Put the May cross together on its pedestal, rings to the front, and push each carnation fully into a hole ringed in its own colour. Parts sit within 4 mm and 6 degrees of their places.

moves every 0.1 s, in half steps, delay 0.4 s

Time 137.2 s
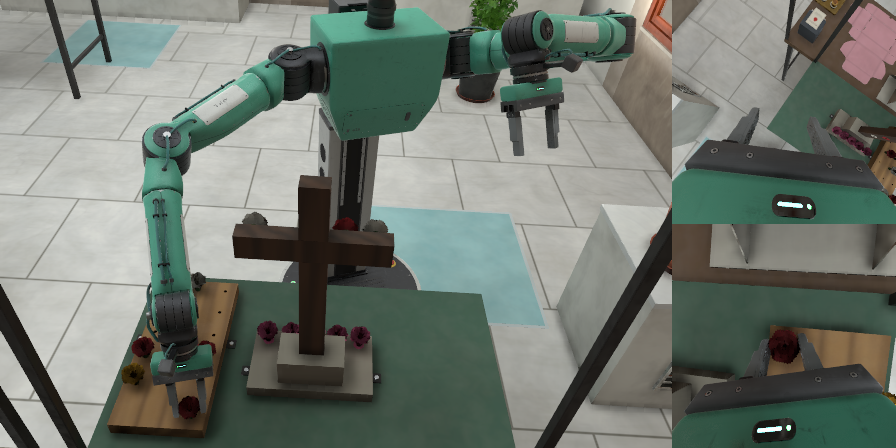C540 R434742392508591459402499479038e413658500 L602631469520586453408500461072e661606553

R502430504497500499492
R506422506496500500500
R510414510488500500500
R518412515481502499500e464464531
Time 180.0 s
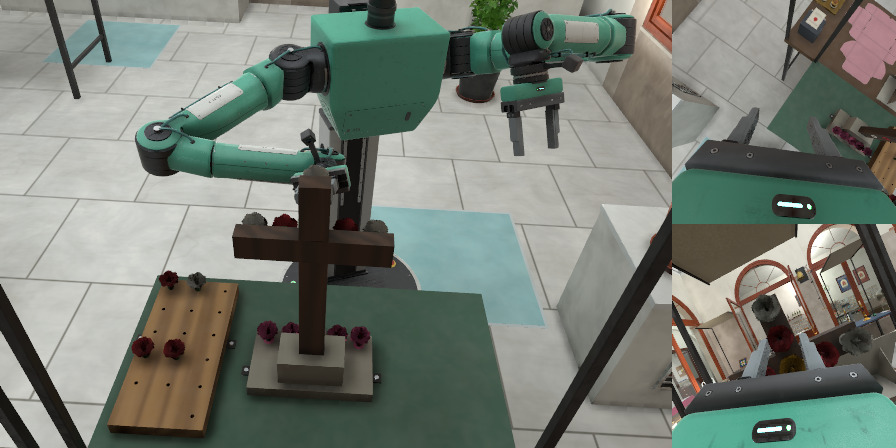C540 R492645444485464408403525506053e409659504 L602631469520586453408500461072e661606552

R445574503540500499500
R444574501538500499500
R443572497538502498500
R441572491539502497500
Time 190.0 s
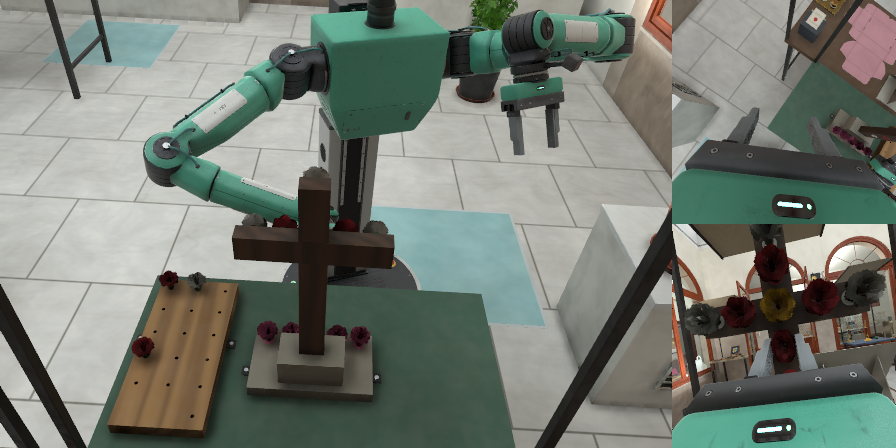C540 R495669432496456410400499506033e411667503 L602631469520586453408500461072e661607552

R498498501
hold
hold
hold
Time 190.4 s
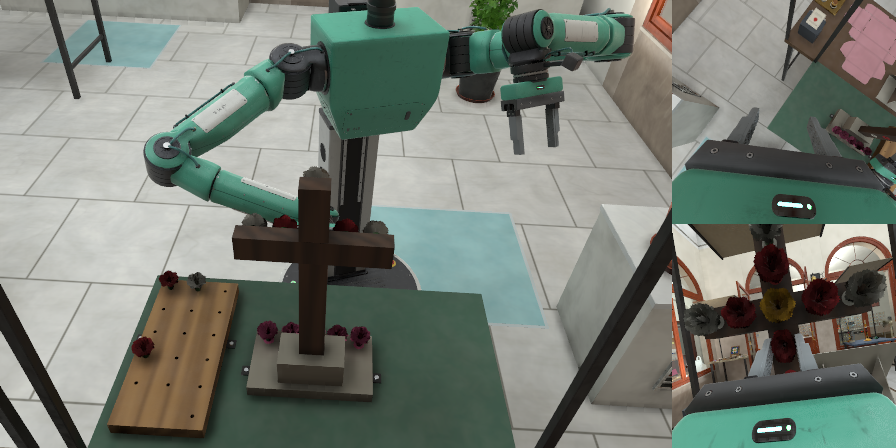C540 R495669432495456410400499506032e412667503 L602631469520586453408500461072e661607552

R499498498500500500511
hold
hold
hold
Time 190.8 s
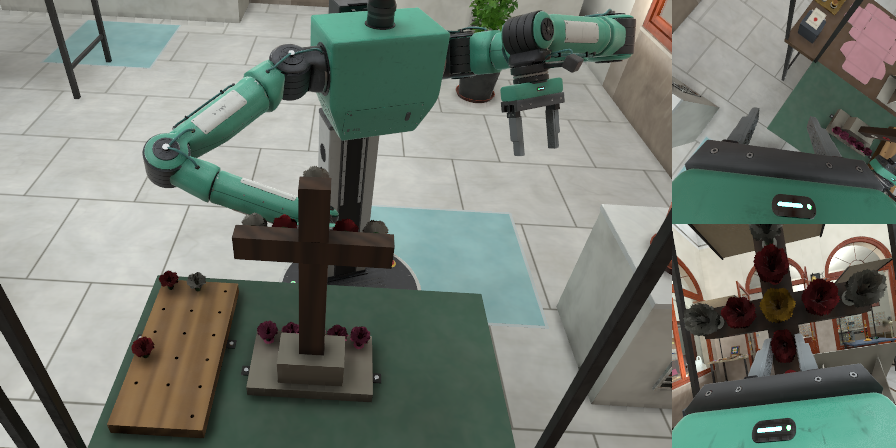C540 R495669432495456410400499506032e411667503 L602631469520586453408500461072e661607552

R501496511
R502496533
R501500556503500501500
R486512574510498501500e476496522
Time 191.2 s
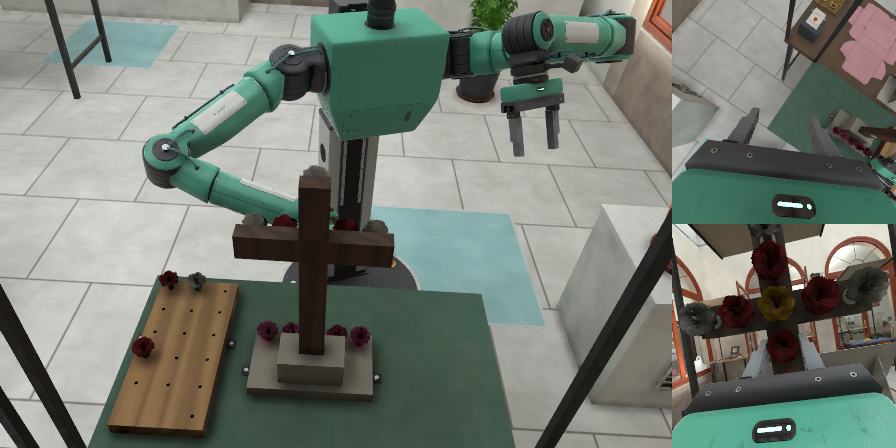C540 R495670432495456410400499506043e411667504 L602631469520586453408500461072e661607552

R465524578518496504510e454484541
R446534564526492506500e436474562
R433544544533490507500e424460578
R427548529536490508500
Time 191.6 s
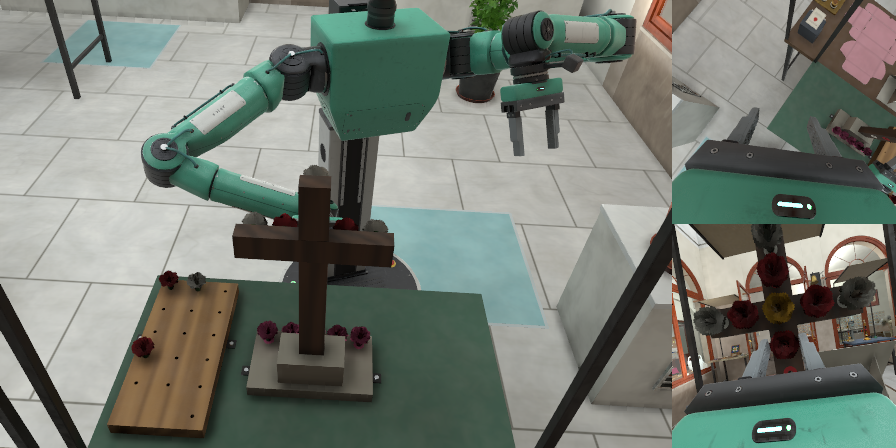C540 R495670439496458409400499505043e410668505 L602631469520586453408500461072e661606552

R428548523537490509500
R428550523537490509500
R428548523537490509500
R429548525539490508500
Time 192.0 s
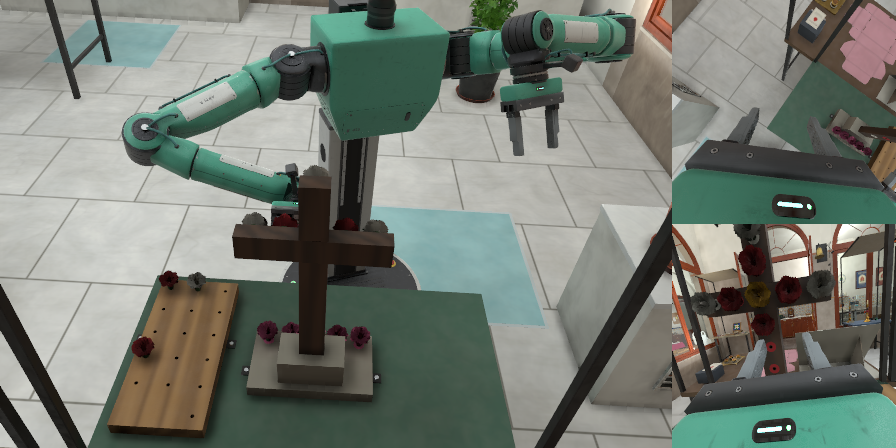C540 R483678451502477403400494499053e397662517 L602631469520586453408500461072e661607552

R428548526538492507500
R428548526536490508500
R428548526537490509500
R427548529537490509500
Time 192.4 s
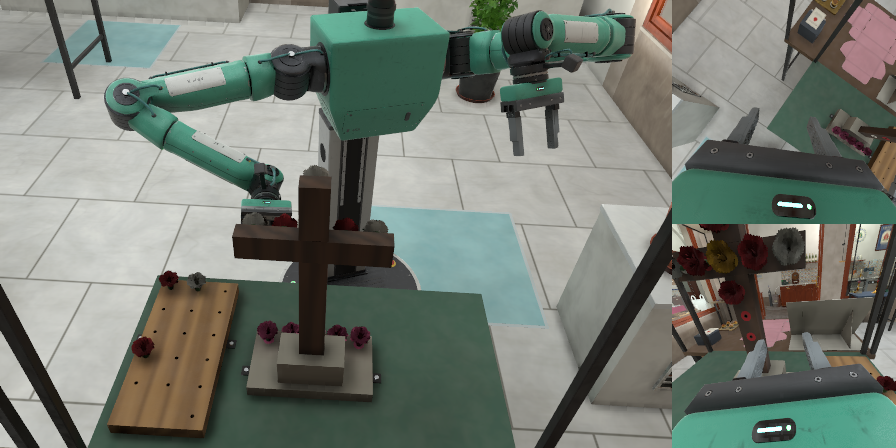C540 R467689455510504401401489490053e383652538 L602631469520586453408500461072e661607552

R427548529539490508500
R427548529539490508500
R427548529536490508500
R426548531536490508500
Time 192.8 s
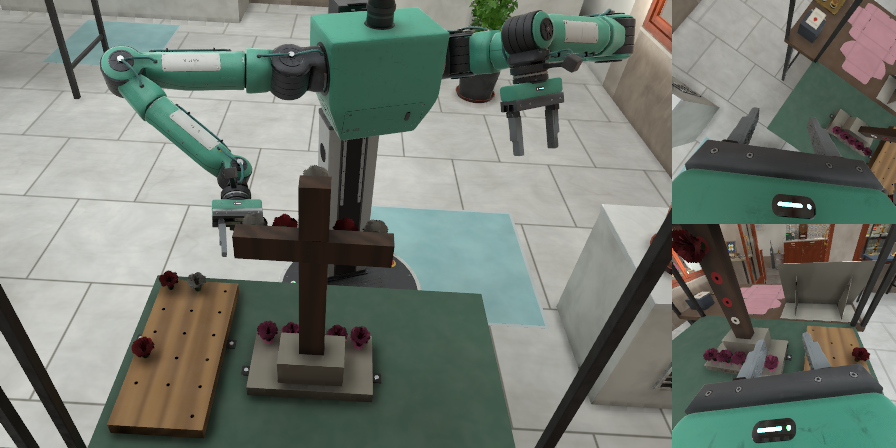C540 R452699460515532406403487480053e377641559 L602631469520586453408500461072e661607552

R428546530537490509500e515424494
R436540528534492509500
R443534524529494507500
R447534524526494506500
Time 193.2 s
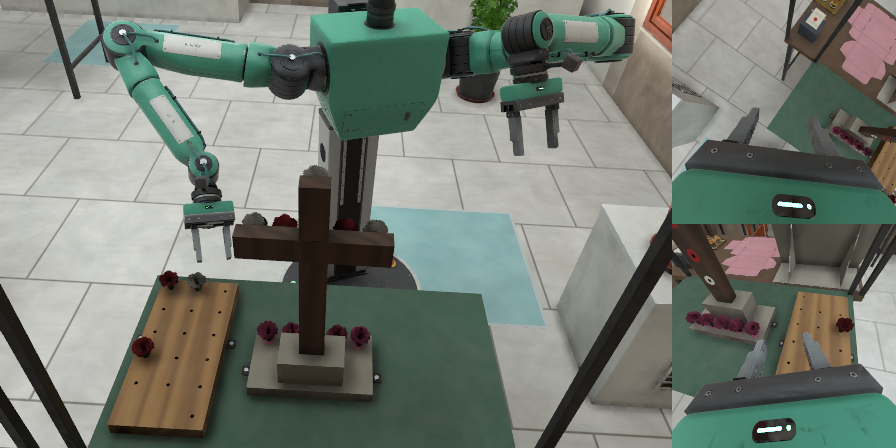C540 R436710466518556419405488470053e377631571 L602631469520586453408500461072e661607552

R447534524525494504500
R447536524526494506500
R447542524526494506500
R446552527528492505500
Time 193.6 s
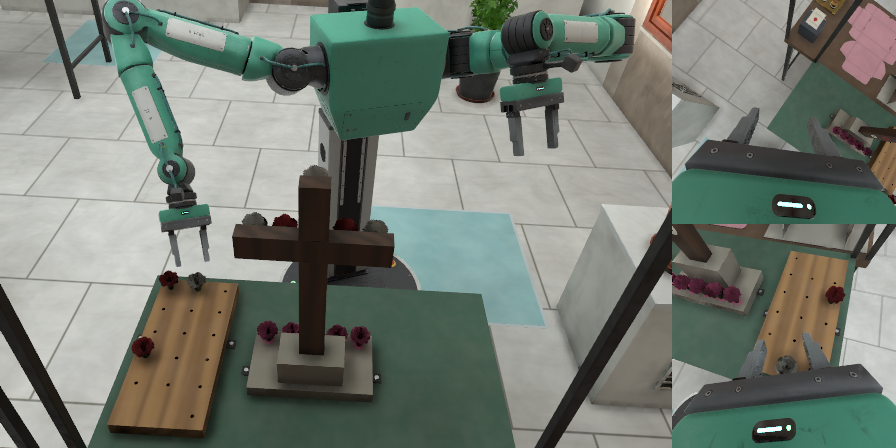C540 R422718471519574436408491462053e381615567 L602631469520586453408500461072e661607552

R453556523525494504500
R468554517516496505500
R484542513508498502500
hold
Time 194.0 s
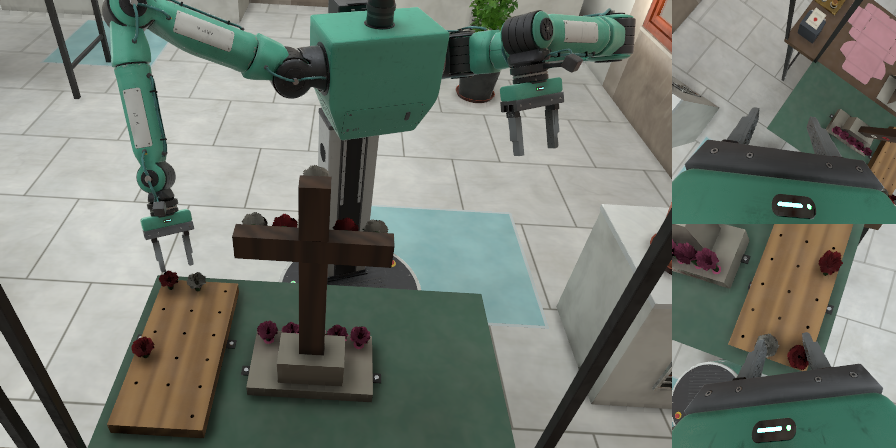C540 R411727475519586452410495456053e390601552 L602631469520586453408500461072e661607552

hold
R502496504
hold
R499504503
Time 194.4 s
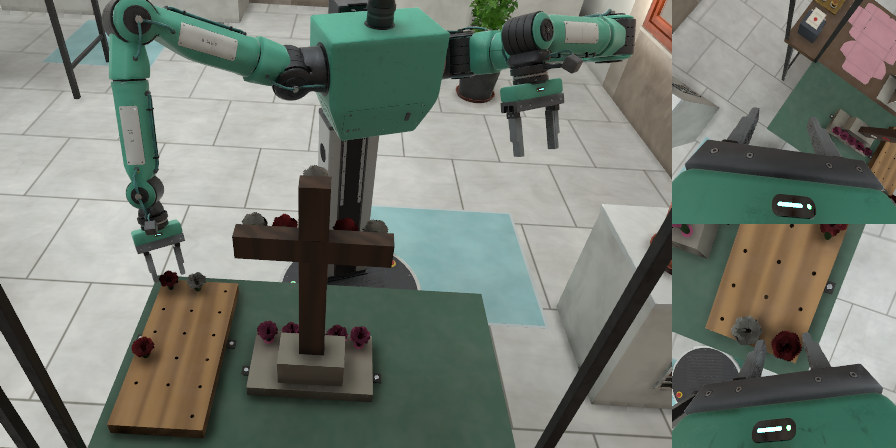C540 R405737477518591462412498453053e394602538 L602631469520586453408500461072e661607552

R499514503
R499522503
R501524502501500502500
R501516502
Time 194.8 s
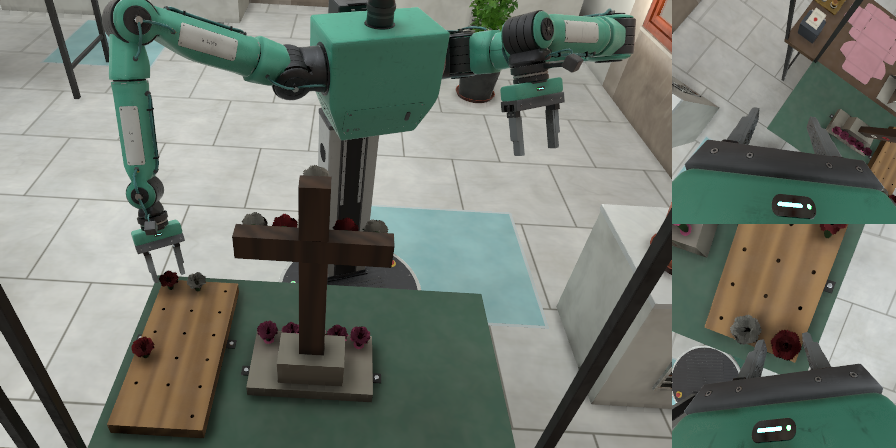C540 R405737478518591462412498453053e394602538 L602631469520586453408500461072e661607552

hold
hold
hold
R499498503500500500473
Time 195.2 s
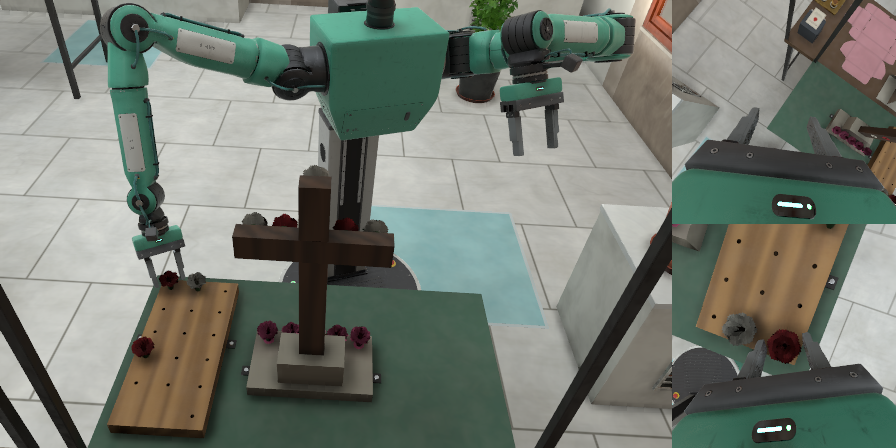C540 R405742477518591462412498453053e393606537 L602631469520586453408500461072e661607552

hold
hold
hold
R502486504
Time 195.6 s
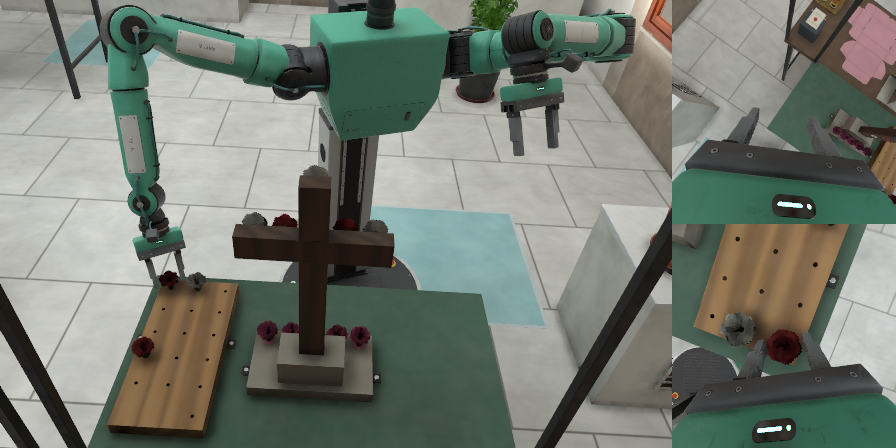C540 R405742478517591462412498453053e392607537 L602631469520586453408500461072e661607552

R502464504
R504442503498500501500
R504430503498500501492
R507426501497500499500
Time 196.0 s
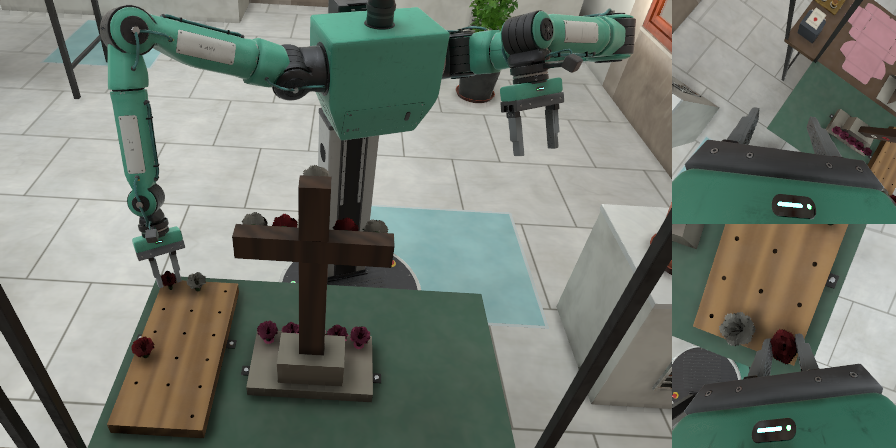C540 R405742478517591463412498453033e392607537 L602631469520586453408500461072e661607552

R511422499496500500500
R521420493489500501500
R534418491484500500500
R548426487477500499500
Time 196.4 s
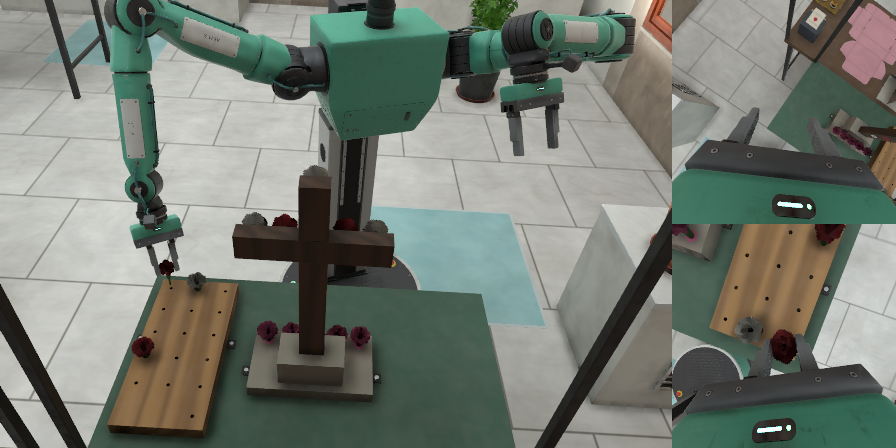C540 R405730477517591462412497453033e397598538 L602631469520586453408500461072e661607552

R561438483469500501500
R570456478464500501500
R570468478464500501500e423600583
R572476477464498501500e436608553
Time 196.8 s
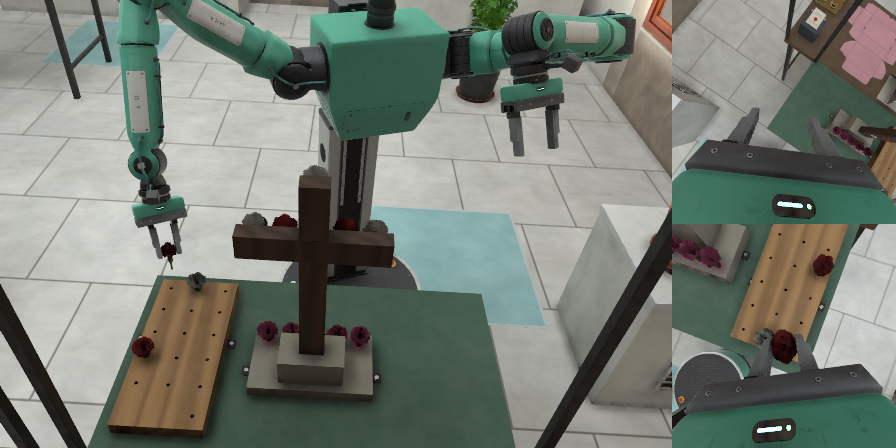C540 R410714475517587454412493454033e401586546 L602631469520586453408500461072e661607552

R575476475462500502500
R579476473462500502500
R580474475462500502500
R579474477462500501500
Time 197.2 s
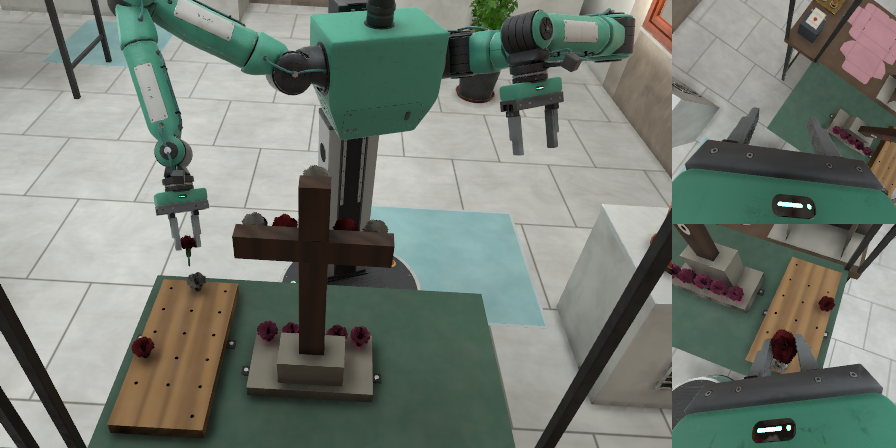C540 R424706471516574434412481457033e388598566 L602631469520586453408500461072e661607552

R579474477460500501500
R579474477460500501500
R580472479461500503500
R578472480461500503500
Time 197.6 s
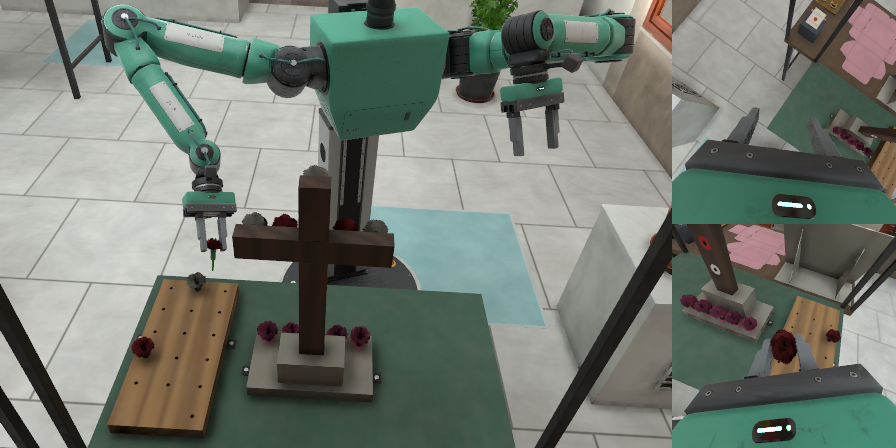C540 R440702465515554417412469464033e379621570 L602631469520586453408500461072e661607552

R578472480462498501500
R578472480462498501500
R577472483462500501500
R578474485461500503500
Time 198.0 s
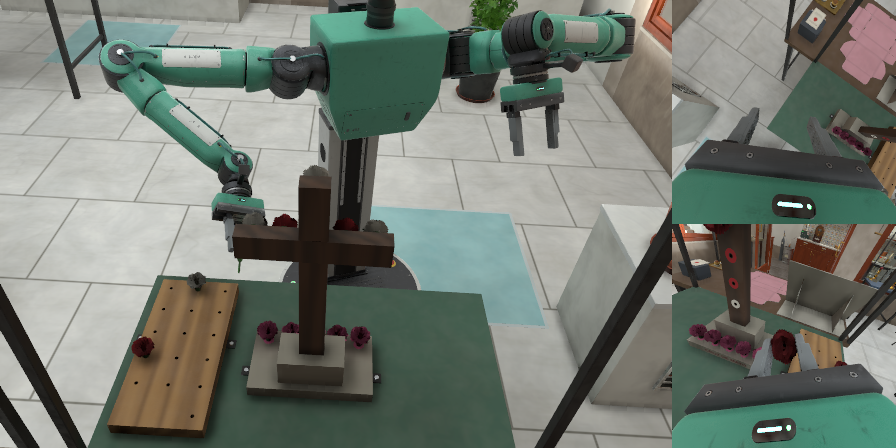C540 R457696460515528405413459474033e377637558 L602631469520586453408500461072e661607552

R577474483462500502500
R575474482462500502500
R571474479464500501500
R564478476467500502500
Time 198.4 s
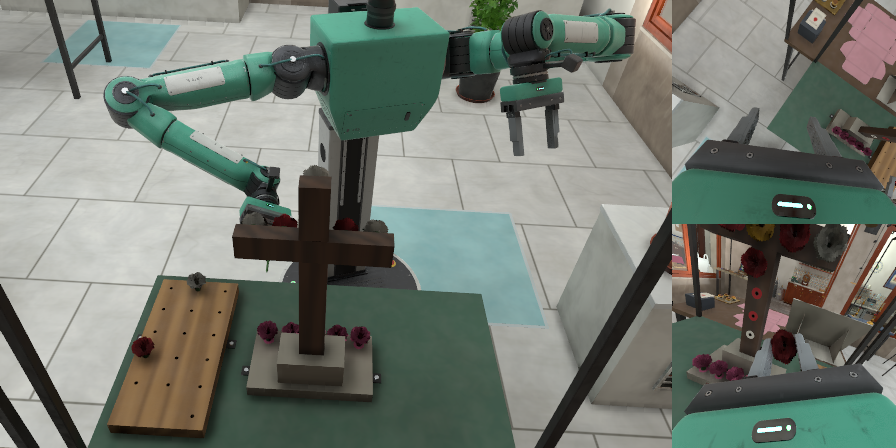C540 R473691456516502401413453485033e382652540 L602631469520586453408500461072e661607552

R559478470470500500500
R549482464476500502500
R528488460485500501500e534518466
R510494465
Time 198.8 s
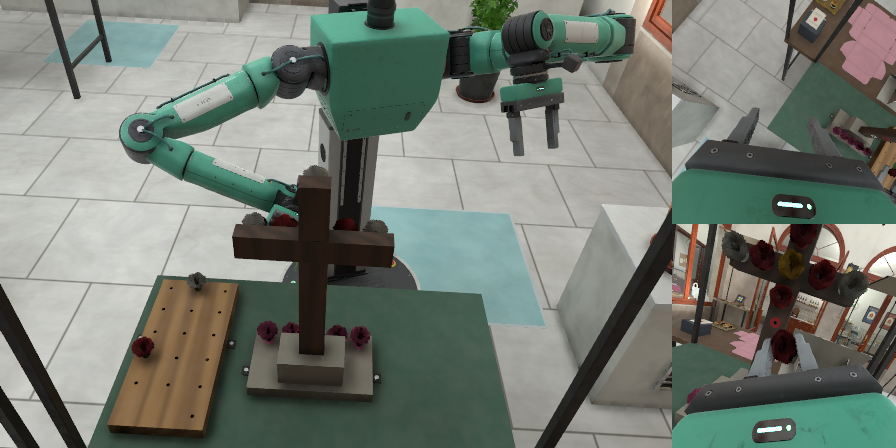C540 R488686451516476404414449498033e393667525 L602631469520586453408500461072e661607552

R501496481
hold
hold
hold
